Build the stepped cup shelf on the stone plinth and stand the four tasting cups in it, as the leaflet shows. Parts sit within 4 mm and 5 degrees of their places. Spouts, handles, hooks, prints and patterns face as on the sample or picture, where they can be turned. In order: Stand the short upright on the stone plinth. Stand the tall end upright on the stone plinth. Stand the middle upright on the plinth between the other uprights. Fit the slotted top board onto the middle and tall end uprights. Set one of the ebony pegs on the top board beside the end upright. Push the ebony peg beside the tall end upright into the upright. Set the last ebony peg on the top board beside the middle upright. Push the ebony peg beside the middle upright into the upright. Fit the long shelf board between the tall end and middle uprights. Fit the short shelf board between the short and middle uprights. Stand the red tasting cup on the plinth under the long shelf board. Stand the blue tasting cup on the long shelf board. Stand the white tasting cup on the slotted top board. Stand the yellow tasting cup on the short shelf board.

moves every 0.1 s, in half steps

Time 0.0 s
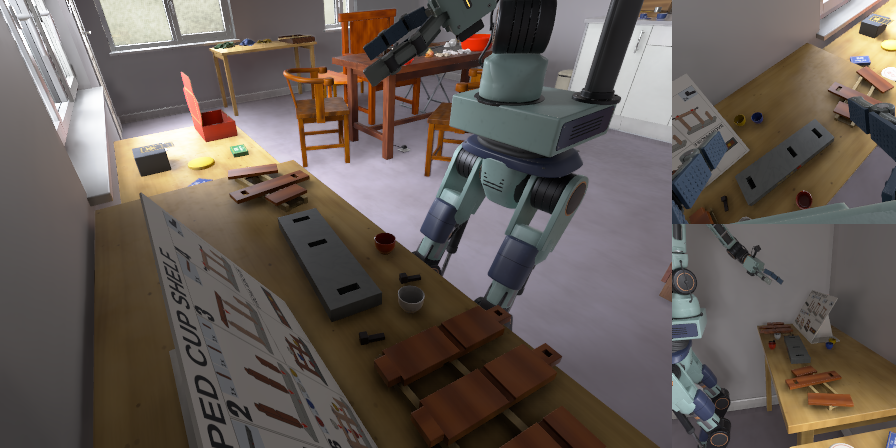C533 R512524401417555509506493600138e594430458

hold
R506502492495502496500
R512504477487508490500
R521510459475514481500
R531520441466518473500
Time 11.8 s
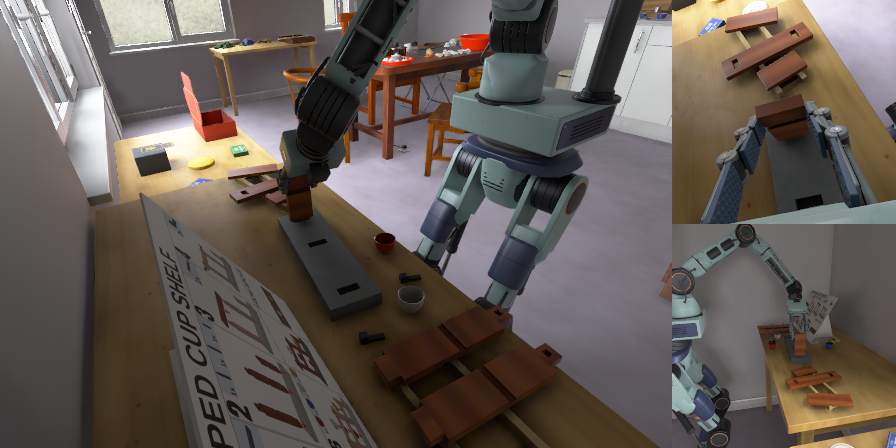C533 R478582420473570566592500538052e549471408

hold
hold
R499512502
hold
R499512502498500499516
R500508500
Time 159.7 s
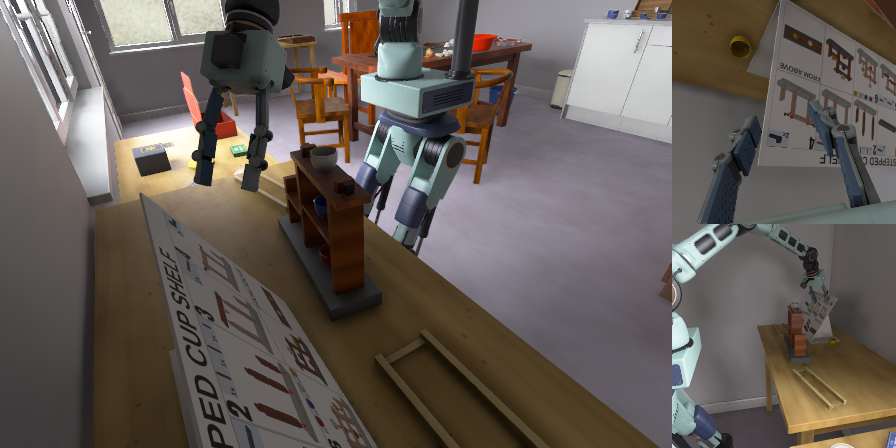C533 R459552362481581445595501468061e518468474

R432602491488510504500
R445608512488510504500
R458608528488510504500
R468606534490508502500
R480594528495506502500
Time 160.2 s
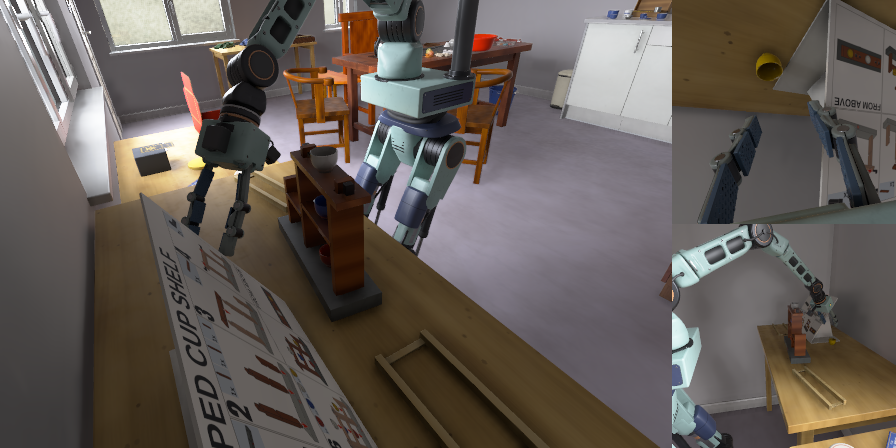C533 R447581367474575439592499460061e505480473

R486574514
R494550500497502501500
R494532493
R498516495500500500500
hold
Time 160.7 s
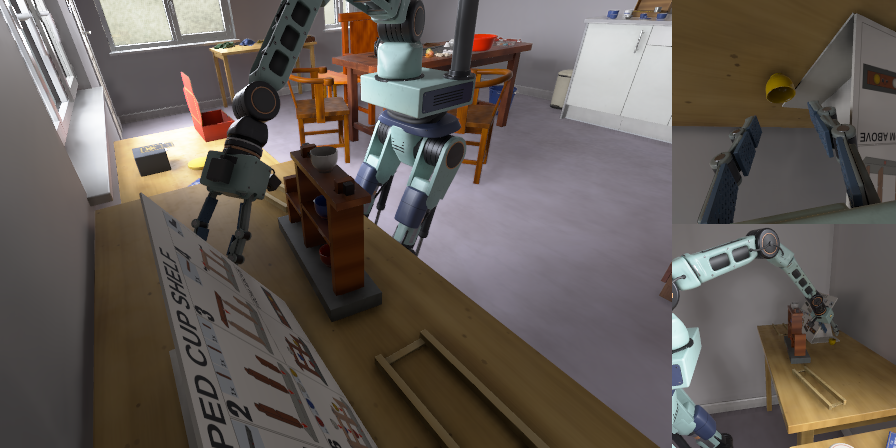C533 R445591367473574439591500459061e500487472

hold
hold
R498516495500500500497
R495534487
R492546482
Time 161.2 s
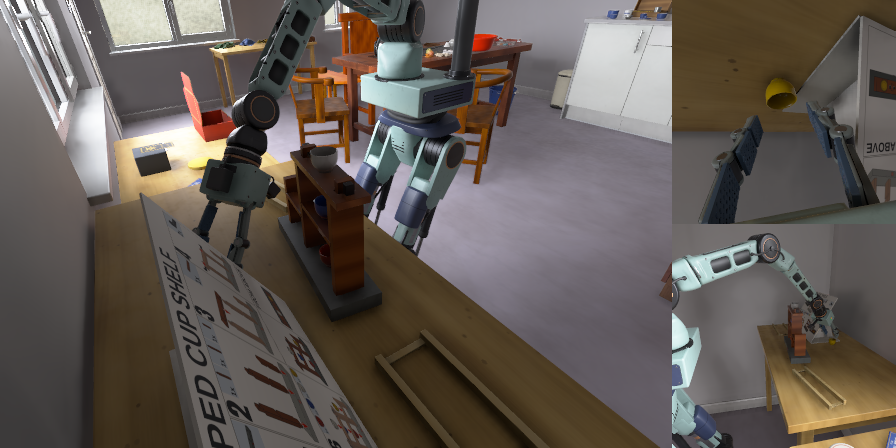C533 R444596365473574439591500459058e500491470

R492546482
R494540484
R493532486
R495524487
R498518490
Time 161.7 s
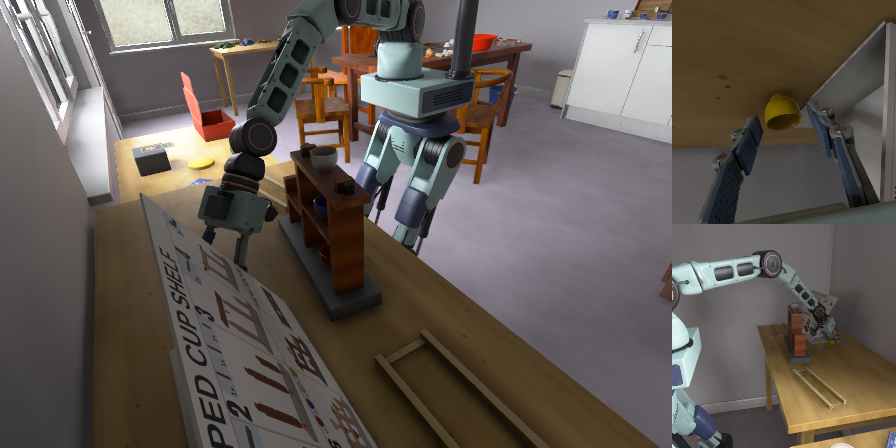C533 R443605361473574439591500459058e500503467

R498510495
hold
R500500500
hold
R500500500500500500479
hold
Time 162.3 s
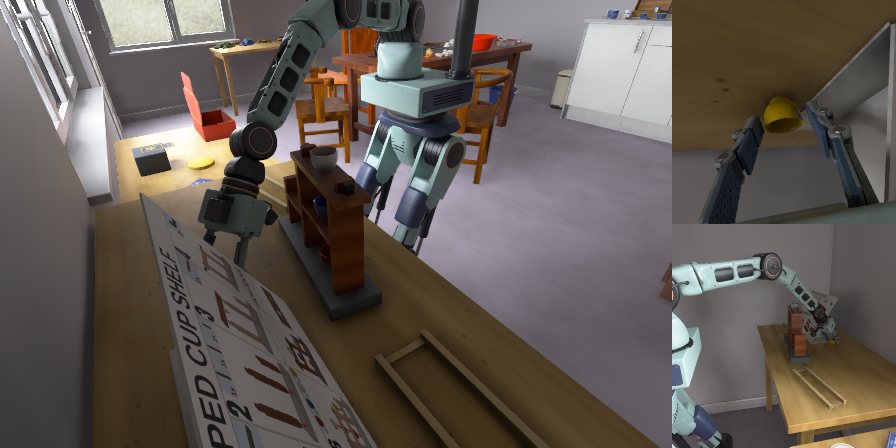C533 R442606361473574439591500459051e500505467

hold
hold
hold
hold
R500500500500500500495
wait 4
R500480500
R499458502
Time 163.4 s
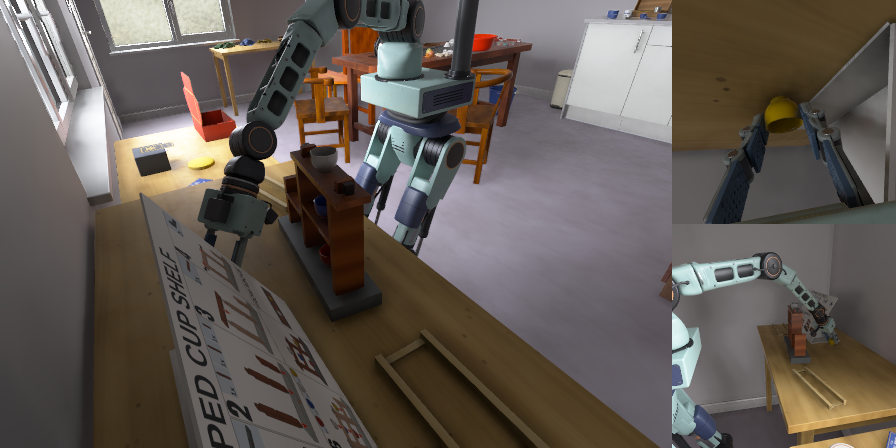C533 R442604361473574439591500459041e500504467

R501442507
R503436514
R502428538
R502426564503500499500
R501428585500500496500
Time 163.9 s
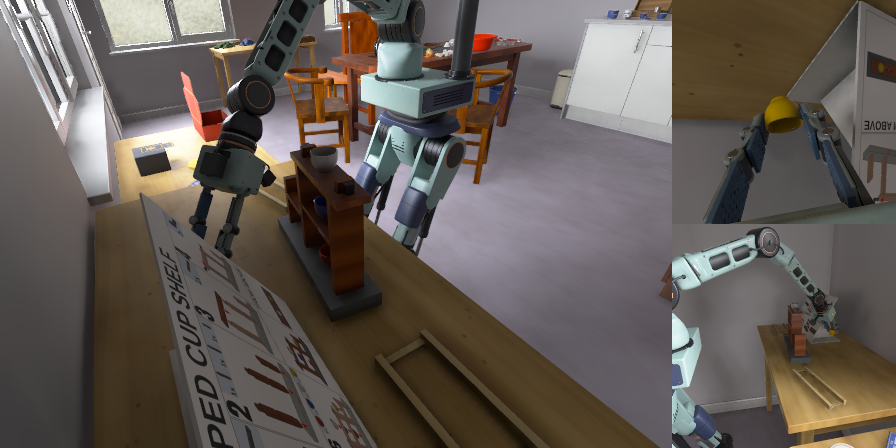C533 R443586369472574439591500459041e500484474

R499438595496496494500
R501460587491490496500
R502478572486486496500
R504486564483482495500
R515468573483480495500
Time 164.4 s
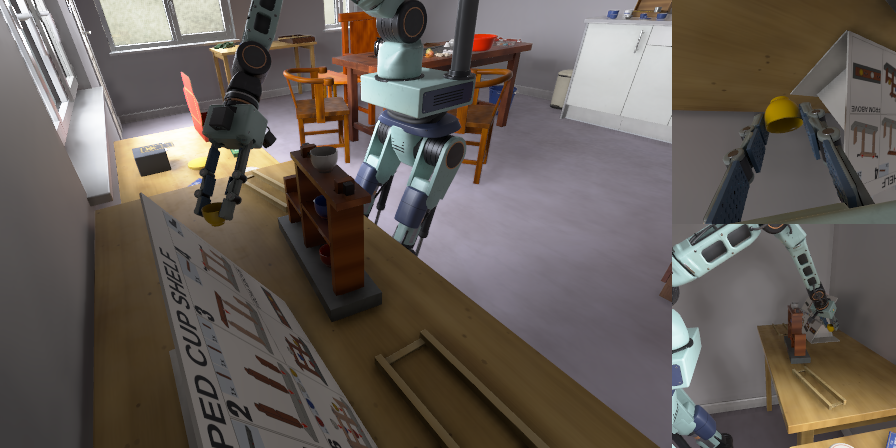C533 R444576391480569430594493467041e480472504

R533448587484476496500
R557444593493472497500
R572456588498470499500
R586474575506466502500
R596488560511464505500
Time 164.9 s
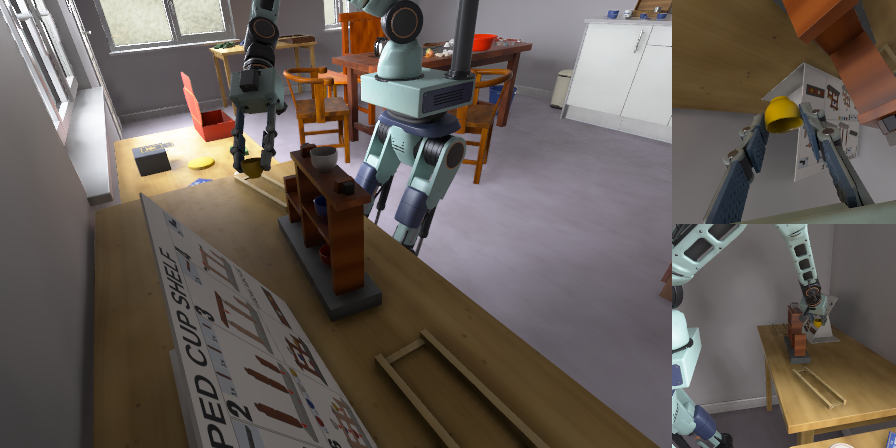C533 R460564414499565424599492492041e473466537

R598508534516466509500
R594524509516470513500
R567540489513480510500
R535550478507490505500
R511544479
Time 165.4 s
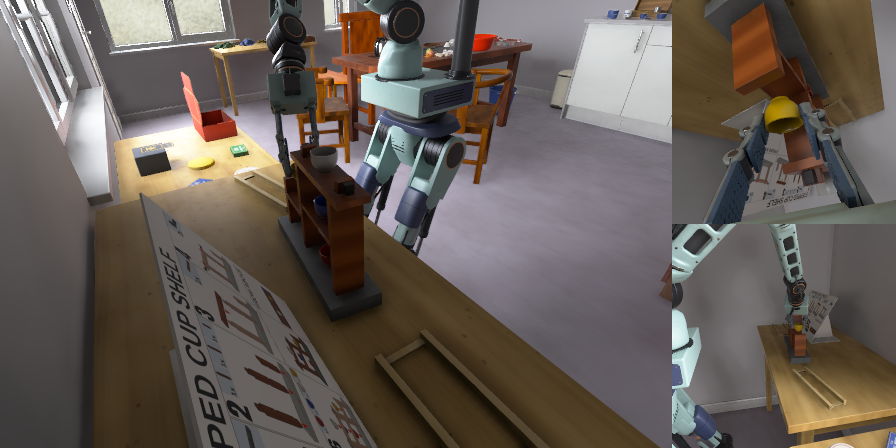C533 R480571416509574433599500514041e479461528

R504534484
R502518490500500500500
hold
hold
hold
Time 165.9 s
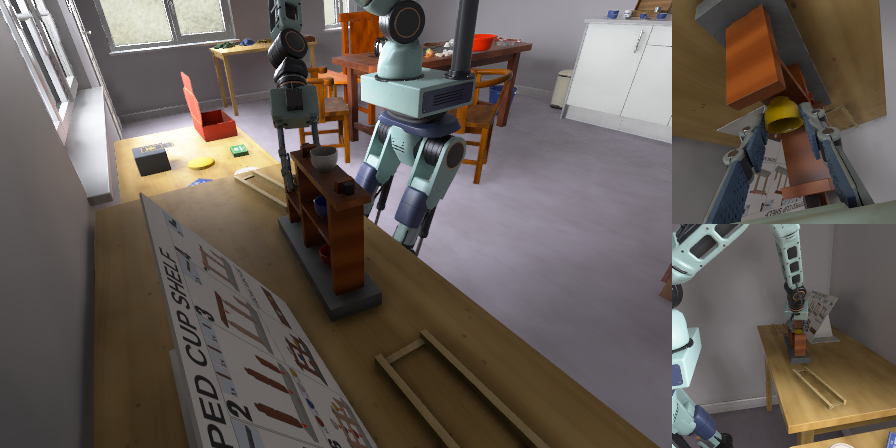C533 R481576414510574433599500514041e477465525

R500506500
R500512500
R500514500
R500510500
R498508499
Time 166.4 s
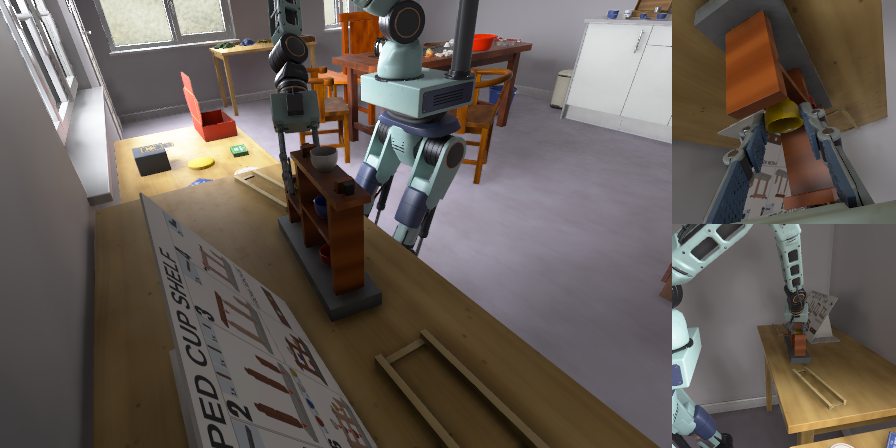C533 R481579414510574433599500514041e475466524

hold
R500502500
hold
hold
R500502500500500500514
hold
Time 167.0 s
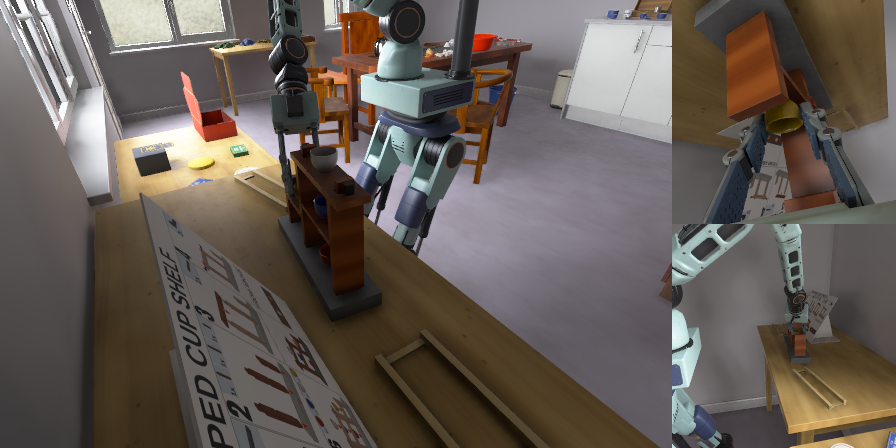C533 R481579414509574433599500514045e475467524

hold
hold
hold
hold
R498484514
R497468529
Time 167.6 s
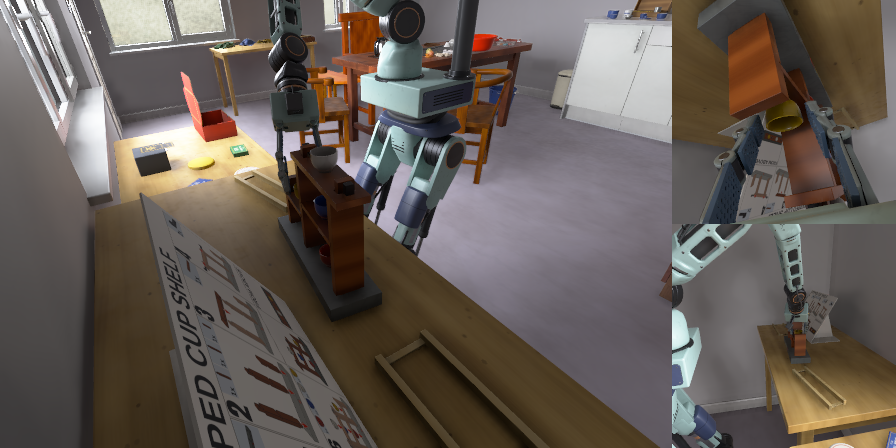C533 R480577416509574433599500514055e475466525

R494454541
R495448548
R508440560
R519434569e545448575
R522440566e549452570
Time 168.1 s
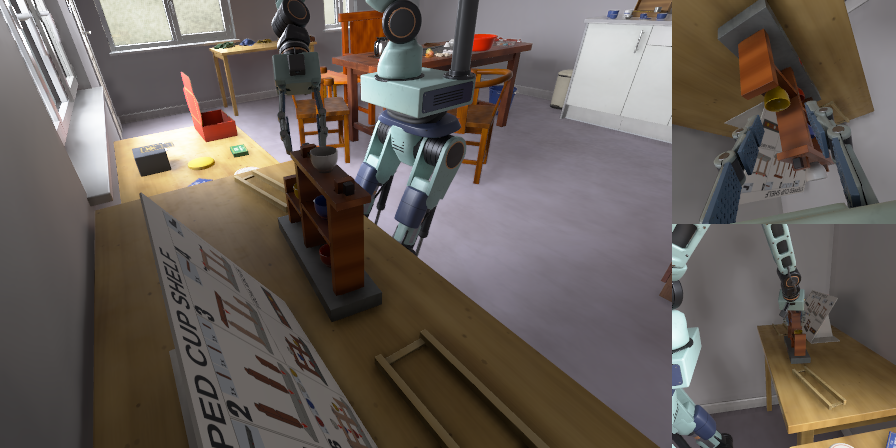C533 R482561431509574433599501514055e484454542

R520450556
R514466538
R510478524
R504490510
hold
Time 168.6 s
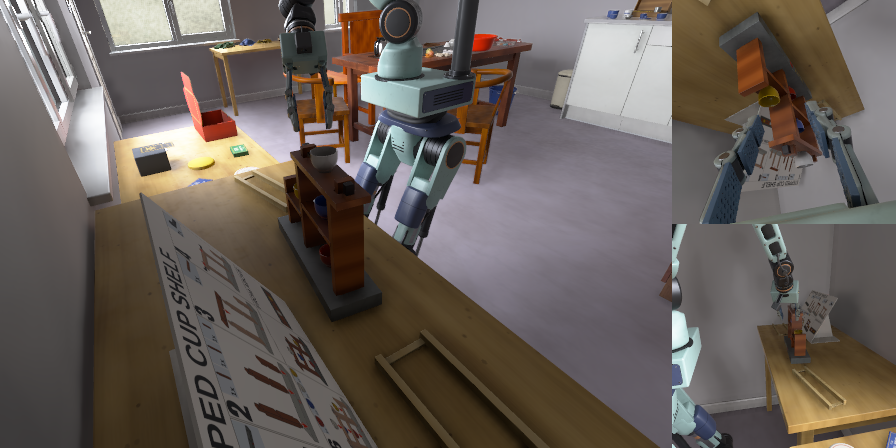C533 R485554439509574433599501514055e492448553

hold
hold
hold
hold
hold
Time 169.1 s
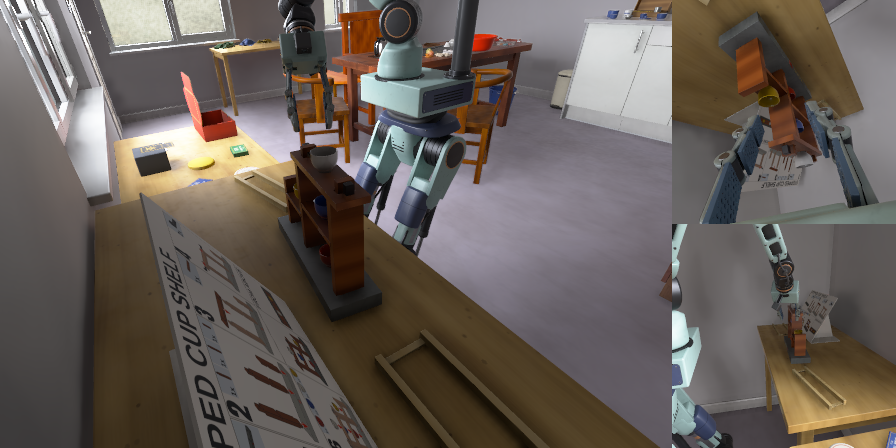C533 R485554439509574433599500514055e492448553

hold
hold
hold
hold
hold
